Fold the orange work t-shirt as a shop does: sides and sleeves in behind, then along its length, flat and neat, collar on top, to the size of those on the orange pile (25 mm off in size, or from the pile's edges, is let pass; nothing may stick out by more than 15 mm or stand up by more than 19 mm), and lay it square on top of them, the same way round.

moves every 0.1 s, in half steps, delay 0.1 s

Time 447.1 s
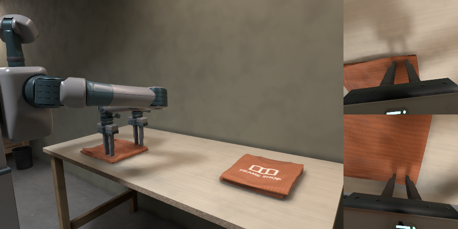C511 R413618576500600500577500437033e482535531 L448618619500600500577500436033e366529636

hold
R511484473500502500490 L499482462500500500490
R525470450500500500480 L500468423500500500480
R535472432 L504470392
R536488431500500500500e533486426 L503488388
R525518450 L503518420
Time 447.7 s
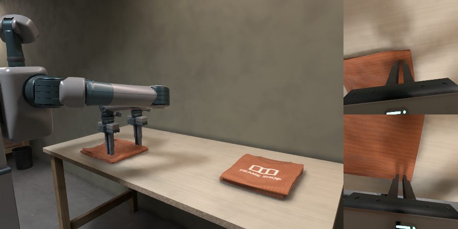C511 R417614569500600500577500437013e487532521 L448614606500600500577500436013e370527633

R512540475 L500540460
R502550492 L498550489
R499546498 L497546499e503528491
R497532499 L496532498
L498516497
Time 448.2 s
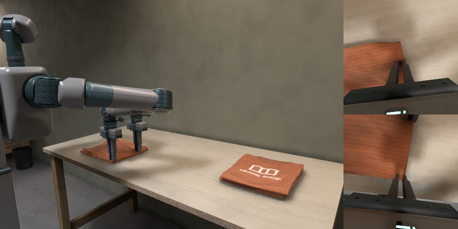C511 R420622564500600500577500436013e488537518 L449622599500600500577500436013e372532630

R497506499
R497502499 L497504502
R497482499 L497484502
R501460502 L498462504
R509446513e507460500 L508448512
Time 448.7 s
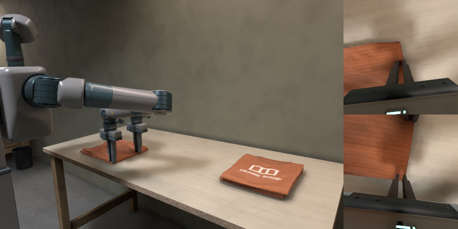C511 R420622564500600500577500436013e488536517 L449622599500600500577500436013e372532630

R519446526e507454500 L518444524
R525464534e504464502 L524462532
R528486536 L526486536
R520516527 L519516526
R510538515 L509538513
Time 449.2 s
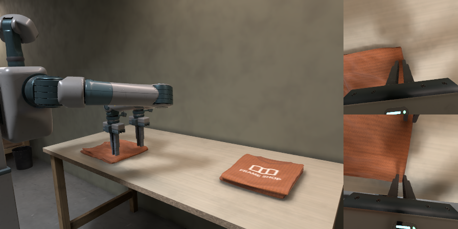C511 R424614570500600500577500436013e489530518 L453614604500600500577500436013e374529629

R501548504 L502548503
R498544501 L498546501
R497532499 L497532499
R499518498
L497508499
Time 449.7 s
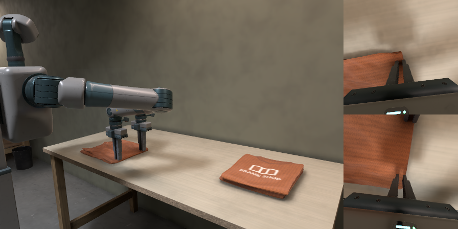C511 R425623571500600500577500436013e488536518 L454623605500600500577500436013e374534627

R499502498 L497504499
R499484498 L498484501e504486499
R500462500 L499460503
R509448511e504462502 L506446513
R518444524e503454505 L515444523
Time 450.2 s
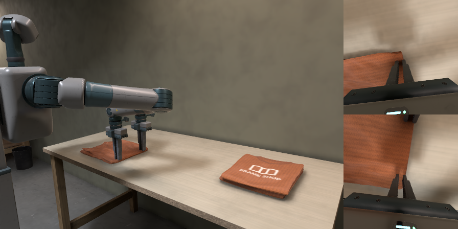C511 R426620571500600500577500436013e488533517 L455620606500600500577500436013e374531628

R525462534 L520462530
R527486535 L524486532
R521516525 L518516524
R510538512 L509540513
R502550503 L501548504
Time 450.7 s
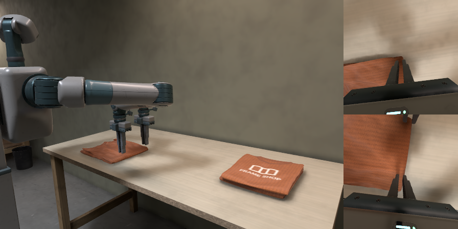C511 R431616577500600500577500436013e488530518 L459616612500600500577500436013e377531625

R497546499 L497546499
R497532499 L497530499
R497518499 L497518499
hold
R497504499 L497502499
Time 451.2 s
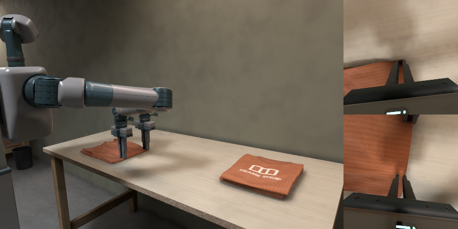C511 R431623577500600500577500436013e488534518 L459623612500600500577500436013e377535624

R499484498 L497482499
R501462502 L495462503500500500503
R510448515 L489452512e489468517
R520444527 L481452522500500500507
R527462535 L474456529
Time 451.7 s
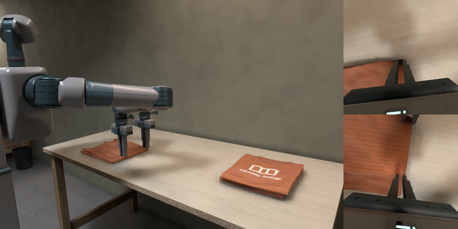C511 R432617579500600500577500436013e488530518 L459618613500600500577500436020e376530626

R530486538 L470462534500500500503
R521518529e494506513 L468464535
R510542515 L465466535500500500503
R502550503 L462470534
R498546501 L461472535
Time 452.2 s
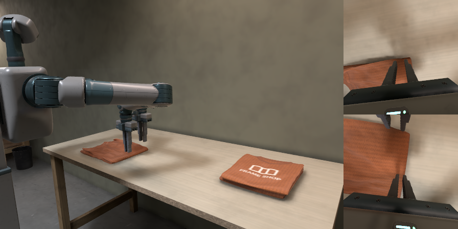C511 R437618585500600499577500436013e488531520 L453610620500600500577500436026e369526634

R497532499 L458476534
R497518499 L455476534499500498505e465482535
R497508499 L452480536
R497502499 L447480537
R497480499 L444480539497500499500
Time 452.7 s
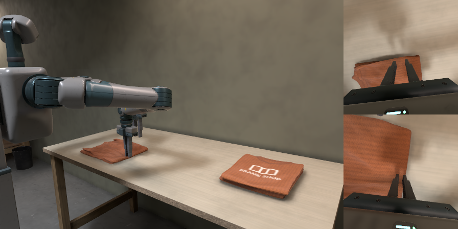C511 R437624585500600500577500436013e487534520 L444605627501600500577499436031e359522642

R498456501 L441480538496500498504
R509442513e504460502 L440482539
R519444526 L439484538496500498500
R530462538 L440484537496500498500
R531482540 L444488534498500497500
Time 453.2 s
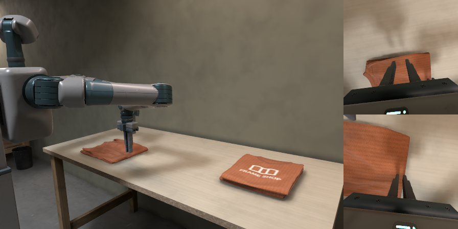C511 R439615587500600500577500436013e488528521 L432602636503600498577497436035e346520651

R523494528 L460490523498500497500
L479494511499500498503
hold
hold
hold
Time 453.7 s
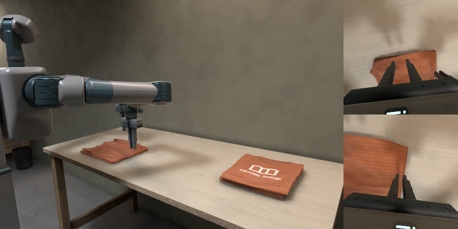C511 R443614592500600500577500436013e487528522 L426601640504600497577495436038e340520654

hold
hold
hold
R497520499 L482496509499500498500
R497542499 L469494518499500498503e471498514
R497554499 L460494523e462498518
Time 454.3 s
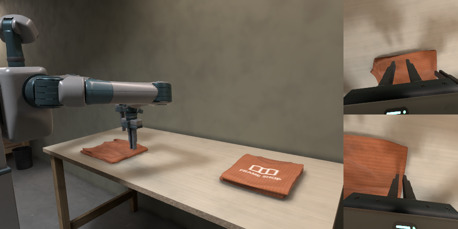C511 R443617592500600500577500436013e487529522 L424600641504600497577494436041e337519655

R498548501 L462494522498500497500e467496515
R499532498 L467496519
R499518498 L472496516
L474496515
R498502497500500500497 L475498514497500499500
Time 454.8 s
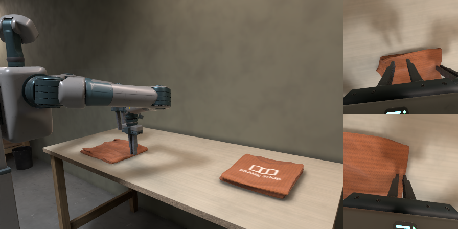C511 R443623592500600500577500436014e486533523 L417600645506600496577493436041e330518658

R498484497500500500509 L477498513
R496462498500500500505 L477498513499500498503
R488446500 L476498511
R477442501500500500505 L476498511
R464444504 L478498510
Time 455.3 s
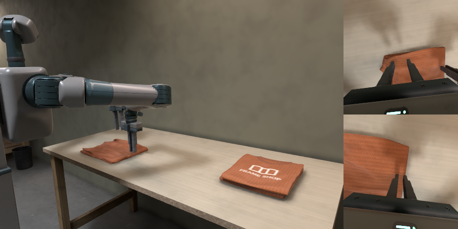C511 R442616592500600500577500436021e487530523 L413600648507600495577491436044e324519660

R455448508500500500504 L480498510
R446452512e482472543 L480498510497500499500
R437456513500500500504 L482498509
R420462516497500499500 L482498509
R406466521496500498504 L484498508
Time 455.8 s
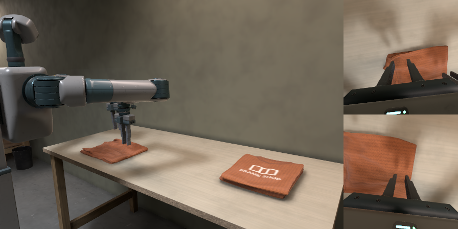C511 R432607594500600500577500436029e485525528 L409600650507600494576490436044e320519661

R392470528 L486498507
R381472530497500495504 L486498507
R373476532497500495500 L486498504
R371478534497500495503 L488498503
R376484533495500496500e407488603 L489498502499500498500
